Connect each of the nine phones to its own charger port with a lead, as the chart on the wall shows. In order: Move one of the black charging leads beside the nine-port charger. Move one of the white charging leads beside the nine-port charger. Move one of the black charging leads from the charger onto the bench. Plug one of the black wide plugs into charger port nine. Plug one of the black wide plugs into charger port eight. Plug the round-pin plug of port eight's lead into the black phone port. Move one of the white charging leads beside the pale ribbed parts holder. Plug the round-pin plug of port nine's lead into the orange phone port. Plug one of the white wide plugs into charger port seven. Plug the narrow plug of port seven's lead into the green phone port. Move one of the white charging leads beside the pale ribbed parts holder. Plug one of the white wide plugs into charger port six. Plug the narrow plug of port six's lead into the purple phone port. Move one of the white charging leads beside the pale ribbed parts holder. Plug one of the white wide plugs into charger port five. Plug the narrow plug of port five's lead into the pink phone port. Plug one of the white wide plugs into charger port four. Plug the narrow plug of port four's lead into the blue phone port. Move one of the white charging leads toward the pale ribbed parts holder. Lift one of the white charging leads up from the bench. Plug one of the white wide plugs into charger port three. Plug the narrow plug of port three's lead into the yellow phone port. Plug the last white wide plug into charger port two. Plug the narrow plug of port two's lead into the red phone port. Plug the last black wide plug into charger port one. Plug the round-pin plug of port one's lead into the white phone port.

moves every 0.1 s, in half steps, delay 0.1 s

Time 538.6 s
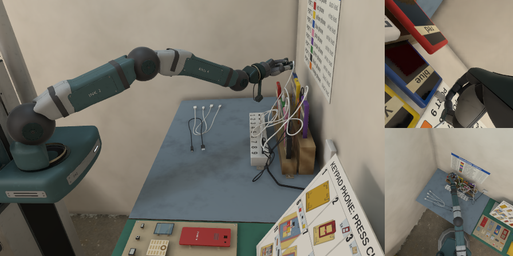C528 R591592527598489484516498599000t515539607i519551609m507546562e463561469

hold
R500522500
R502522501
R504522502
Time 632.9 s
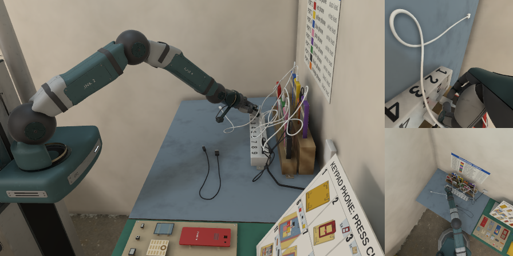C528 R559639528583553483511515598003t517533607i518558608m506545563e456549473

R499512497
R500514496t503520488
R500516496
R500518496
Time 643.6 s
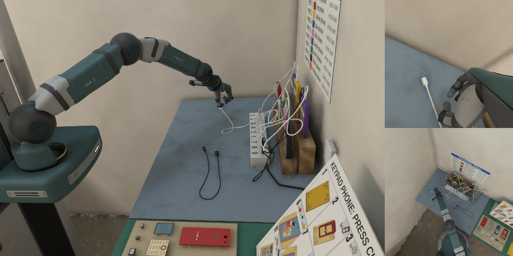C528 R526643566504600506574493567004t517534607i518561608m506544574e448552485

R480510537514528525500
R490506520507516514500
hold
hold
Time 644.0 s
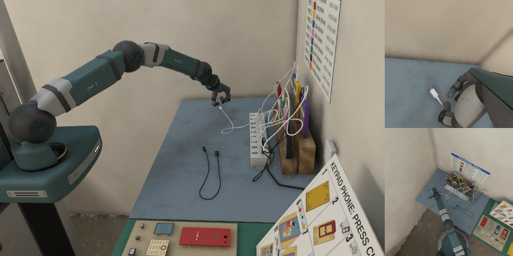C528 R522645572490599514585501553004t517534607i518561608m506544574e448558489

hold
R501512513t500494500i499506500
R503526523500498500500t500493500
R503532523
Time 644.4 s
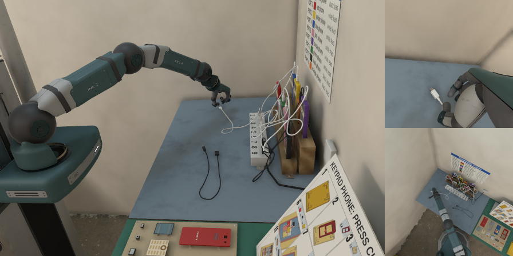C528 R522645573491598515585500553005t517533607i518562608m506544574e448560489

R502528516
R501522509
R500520504
R501518503
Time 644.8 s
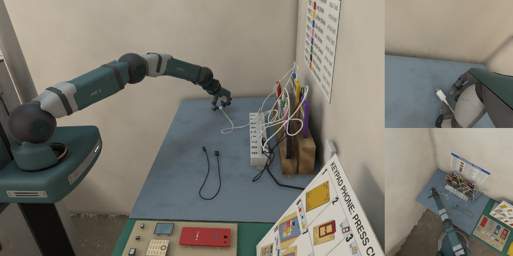C528 R523652577490598514584501554014t518527607i517567608m506544574e448569491

R500516500
R500512500
hold
hold
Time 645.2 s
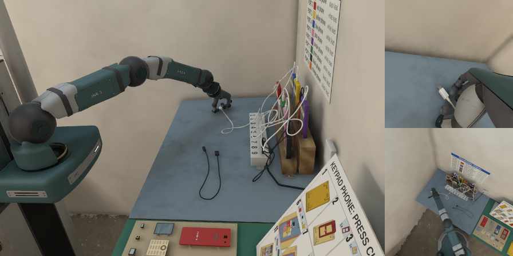C528 R523654577490598515584500554014t518527606i517567608m506544574e449572492

Rt500505500i500495500
hold
hold
Ri501495500
Ri501495500
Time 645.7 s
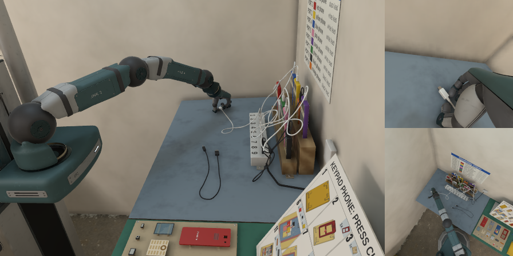C528 R523654577490598515584500554008t518531606i518563608m506544574e449572492

Rt500502500
Rt500503500i500495500
Rt500504500i500495500
hold
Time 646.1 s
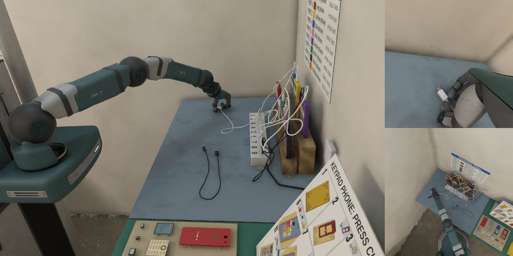C528 R523654577490598515584500554003t518533606i519558608m506544574e449572492

Rt500503500i501495500
Rt500503500
Rt500500499i500499500
Rt500502499i500497499m500500499
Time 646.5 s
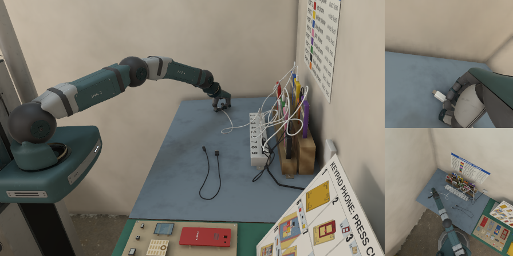C528 R523654577490598515584500554000t518536606i519553608m506544574e449572492

Rt500503498i500497498m500500497
R499502497500500500500t500503499
Rm500500497
R500500500m500500497
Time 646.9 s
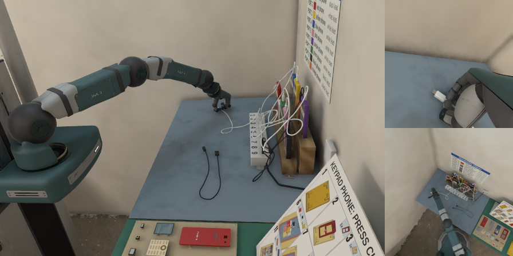C528 R523655577490598515584500554000t518537605i519552607m506544571e449572492

R500494500m500500497
R500486500
R500476500
R500470500t500503499i500497499m500500499
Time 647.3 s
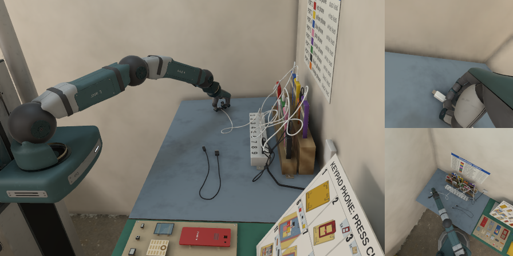C528 R523654577490598515584500554000t518537606i519552607m507544568e448571492

R500462500t501504498i501496498m500500498
R500458500t501505498m500500497
R500470500t501506498i501495498m500500497
R500488500t500504499i500496499
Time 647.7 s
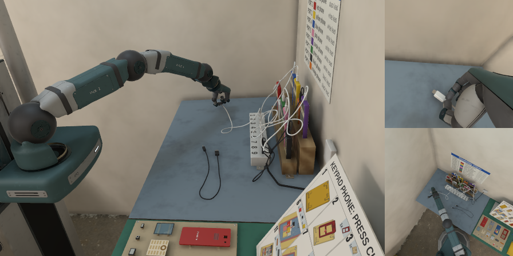C528 R523646577490598515584500554000t518537606i519552607m507544566e448566491

Rt500502499i500497499
Rt500503499m500500501
R501496498t500504498i501496497m500500502
R509482493499496493500t501507497i502494496
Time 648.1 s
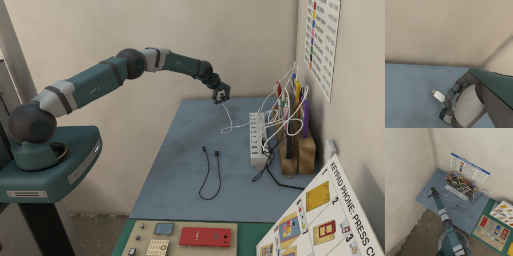C528 R523645577490598515584500554000t518537606i519551608m507544564e448565491

R520464489499490487500t501509495i502491494m500501500
R534456481496484479500m500501498
R542460476494480472500t501510495
R546464473493478469500m500500498
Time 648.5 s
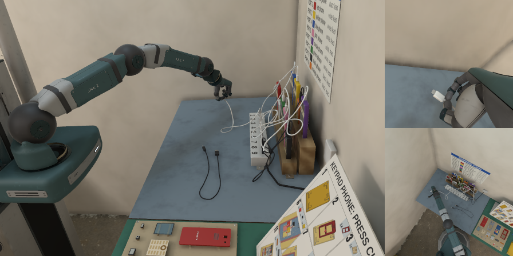C528 R527639575498599513580494559000t517537606i520551608m507545565e448561489

R546464473494478467500t502511495i502490494
R543462474492480466500t502509495i502491494m500500499
R543462474490480466500t502510495
R543462474490482466500
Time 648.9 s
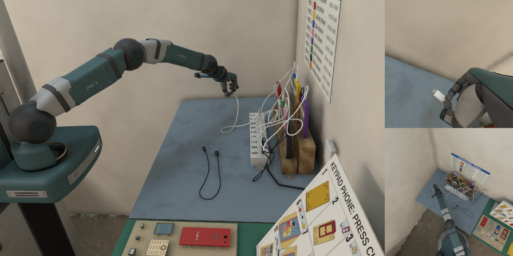C528 R537632570519598509567480572000t517537607i519551608m507545563e449556486

R541464474490482466500
R539464473488484467500
R538464475486484466500
R536464476486484466500
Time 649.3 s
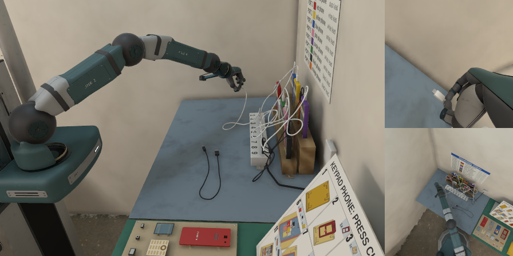C528 R547624565541591506551472581000t517537607i519551608m507545563e450552482

R534464475486486466500
R535464473486488466500
R535466473487488464500
R534468475485490463500
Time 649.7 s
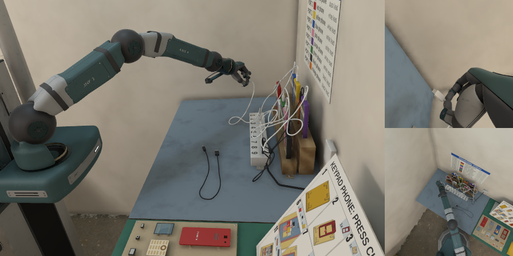C528 R555616559561579503535470589000t517537607i519551608m507545563e451548480

R531468476484490465500
R531466476482492465500
R530468475482492465500
R530470475482494465500
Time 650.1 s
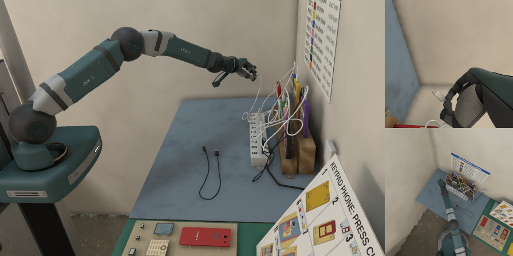C528 R562608555579561500521473594000t517537607i519551608m507545563e452547477

R530472475481494466500
R530472475481496466500
R530472475482496465500
R530474475480498464500
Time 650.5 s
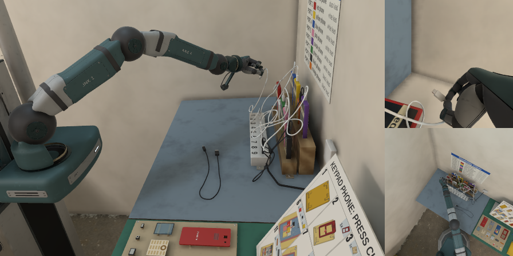C528 R568602550592540497511482598000t517537607i519551608m507545563e453547476

R529476477480500466500
R533480477481500468500
R538486475482502469500
R544502477488504478500t502511494i502490493
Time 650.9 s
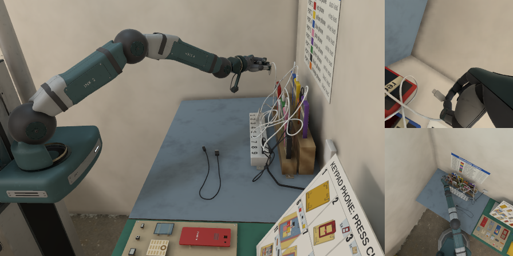C528 R575595545599516494507494600000t517537607i519551608m507545563e455549475

R545512484494504489500t502510495i502491494
R537520489497504497500t502511494i502490493
R525524493
R512528496t502510495
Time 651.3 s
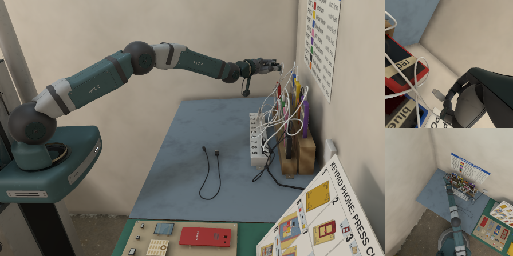C528 R584597541599506491509500600000t517538607i519551608m507545563e459558474

R505526498i502491494
R501518498
R500504500
hold
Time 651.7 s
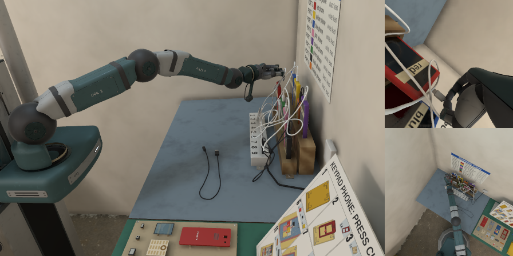C528 R586602541599505490510500600000t517538607i519551608m507545563e461563474

hold
R503504499
R504508500
R503510499
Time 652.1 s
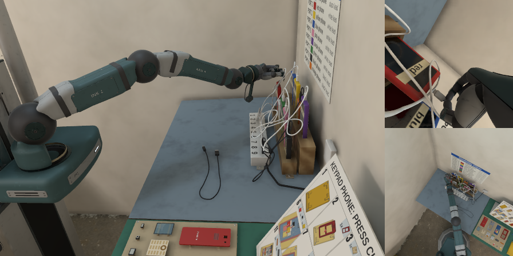C528 R586602541599505490510500600000t517538607i519551608m507545563e461564474

R496506500
R484502502
R474500505500498500500
R470500505500498500500
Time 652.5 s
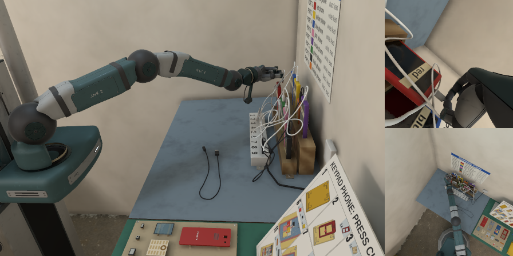C528 R584604541599505491509500600000t517538607i519551608m507545563e461564475

R466500503500498500500
R466504503500498500500
R468510504500498500500
R474520505500498500500
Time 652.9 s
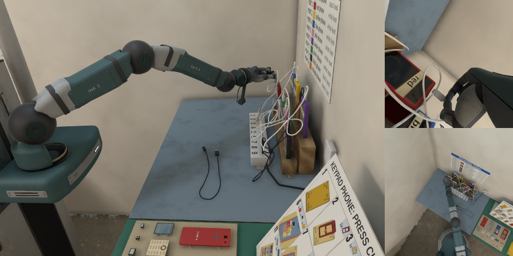C528 R577604542600505493507500600000t517538607i519551608m507545563e458557475

R479528504500498500500
R487524501
R494516500
R507496499
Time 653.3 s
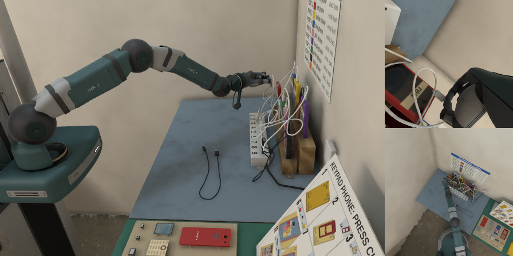C528 R573609543600505494506500600000t517538607i519551608m507545563e457556476

R516478498500502500500
R517462496
R515456495
R514462497490500498500
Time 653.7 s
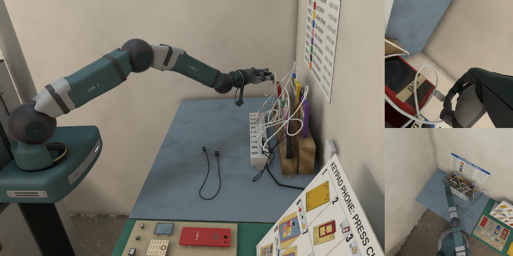C528 R576604543600505493507500600000t517538607i519551608m507545563e457555475

R518476499477500497500
R517492501470498494500
R515506500470498494500
R512514498476498496500
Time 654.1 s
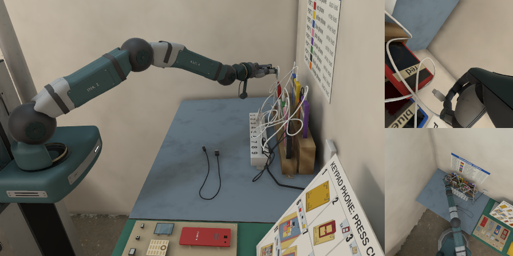C528 R579600542600501493507515599000t517538607i519551608m507545563e458555475

R509518499484498498500
R504512500
R500504500498500499500
hold
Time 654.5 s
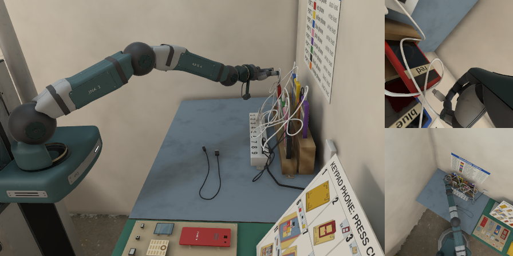C528 R581603542600499494506525597000t517538607i519551608m507545563e459558475

hold
R501504498496500505500
R501506498494500508500
R501504498497500507500
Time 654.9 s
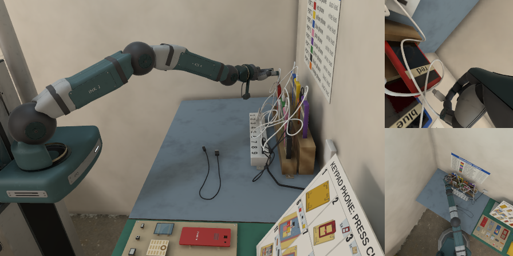C528 R581603542600500494506527596000t517538607i519551608m507545563e458558475

R501504498498500506500
R503508499
R500508500
R500506500
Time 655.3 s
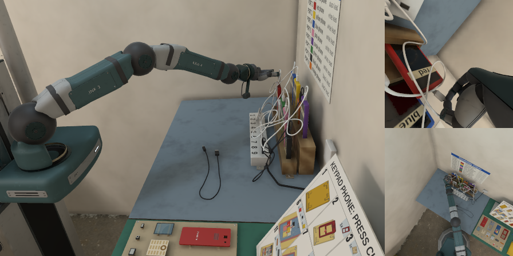C528 R581604542600503494505528596000t517538607i519551608m507545563e459558475

Rt502511494i502490493
Rt502513493i503488492
Rt502515491i503486490
Rt503517489i504484488
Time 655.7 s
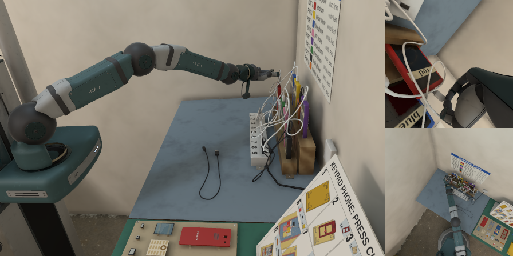C528 R581605542600503494505528596000t517538607i519551609m507545563e459558475

R500500500t503519487i504482486
R500498500t503520487i504482485
R502496501t503518488i504483487
R501498503t502514491i503486490m500500499
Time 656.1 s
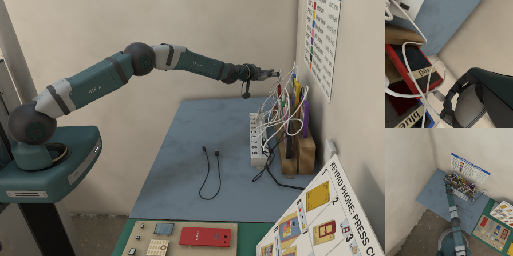C528 R581604542600504494505528596000t517538607i519551609m507545563e459558475

R501502503t502510494i502490493m500501498
R500506500m500500499
hold
Rt502511494i502489493
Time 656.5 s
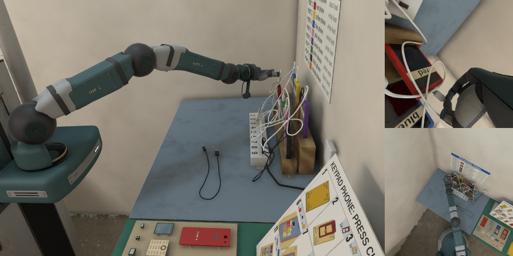C528 R581604543600503494505528596000t517538607i519551609m507545562e459559475

R500506500t502513492i503488491m500500501
Rt502515491i503486490
R500504500t503517489i504484487
R500500500t503519488i504482486
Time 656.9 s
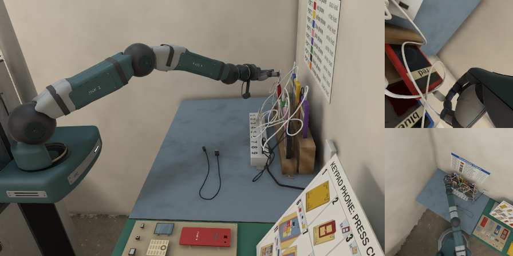C528 R581605543600503494505528596000t517538607i519551609m507545562e459559475

R501496498500500500500t504520487i505482485
R497496497
R493496495t503516490i504484488
R495502496t502512493i503488492m500500499
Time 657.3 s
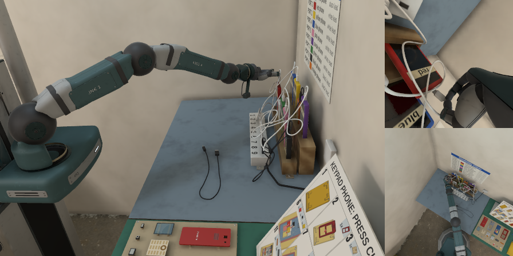C528 R581604542600503494505528596000t517538607i519551609m507545563e459558475

R498506499t502510494i502490493
R500506500
hold
hold
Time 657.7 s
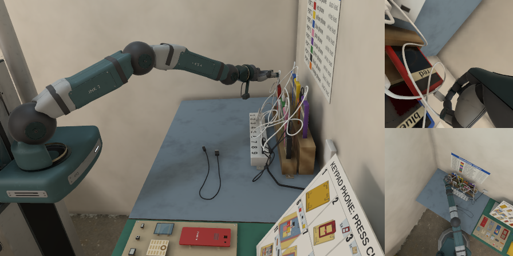C528 R581605542600503494505528596000t517538607i520551609m507545562e458557475

R501502498
R500502500
R501502503t502511494i502489492m500500501
R500502506t502513493i502487491
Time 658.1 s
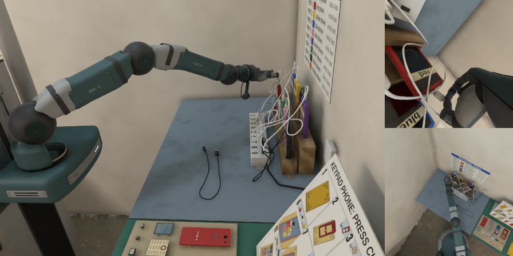C528 R581605542600503494505528596000t517538607i520551609m507545562e459557475

R501502507t503515491i503486489
R500502504505500498500t503517490i504484488
R501502498516502498500t503518488i504483486
R499502493525504497500t504520487i505482485
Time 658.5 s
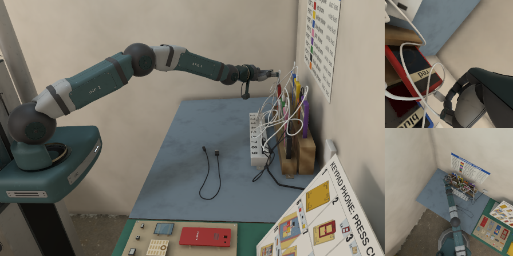C528 R581605543600503494505526596000t517538607i519551609m507545563e459559475

R499502491528504496500
R499504491528504496500
R499504491528502496500
R499506491521502496500
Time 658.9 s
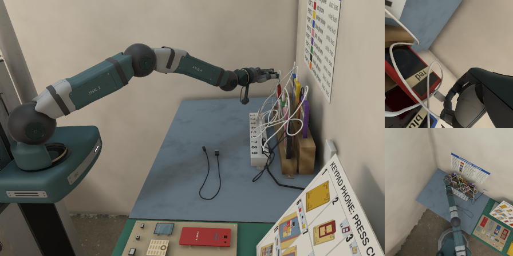C528 R581604541600502492508507599000t517538607i519551609m507545563e459559475

R500510496512500498500
R501510498504500500500
hold
hold
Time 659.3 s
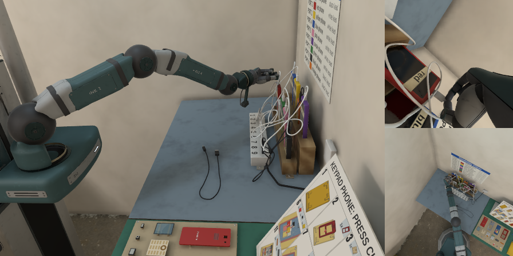C528 R580605540600501491509499600000t517538607i519551609m507545563e459560475

R501514498
R501516498
R501520498
R503522499
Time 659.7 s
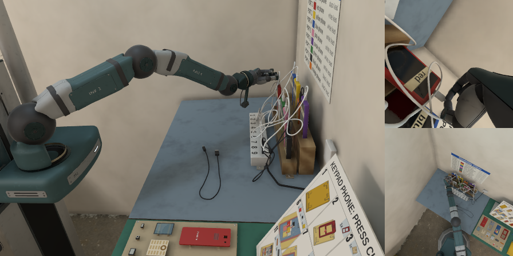C528 R580605540600501491509499600000t516538607i519552609m507545563e460560475

R503524499
R503526499499500502500
R503526499
hold
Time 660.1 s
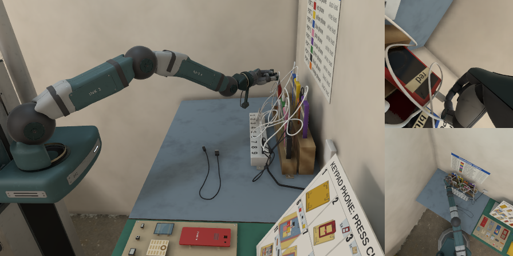C528 R580605540600500491509499600000t515539607i519552609m507545563e460561475

hold
hold
R500512500t505519487
R500506500t504513492i503488490m500500502
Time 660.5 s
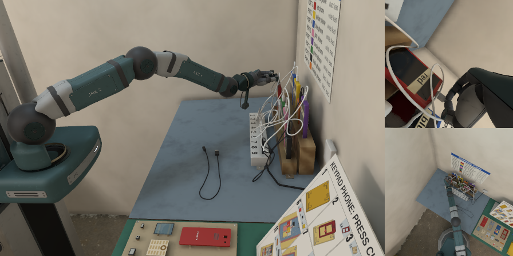C528 R580606540600501491509499600000t515538607i519552609m507545563e460561475

Rt503502497i500501496m500498506
Rt502493499i499511498m499499510
Rt502491500i498512499
Rt501490502i498512501m500500505
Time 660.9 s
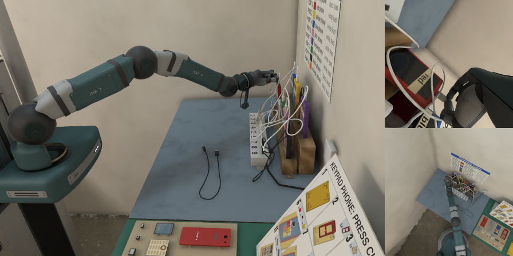C528 R580607540600501491509499600000t517536605i519557607m506543570e460561475

R500502500t502492502i499505501m500500502
R498500499t502496501i500500501m500500502
R482492501500498500500t500501500i500498500
R464486503
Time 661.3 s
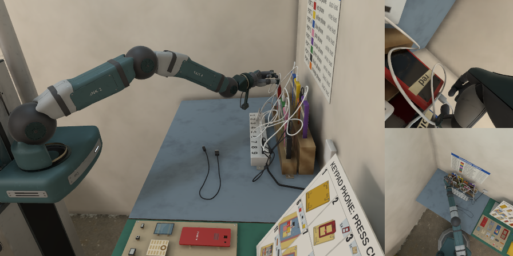C528 R580607540600501491509500600012t518527607i517565608m506544574e460561475

R444482505500496500500
R431484504500494500500
R419488501505494504500
R414492493511494511500
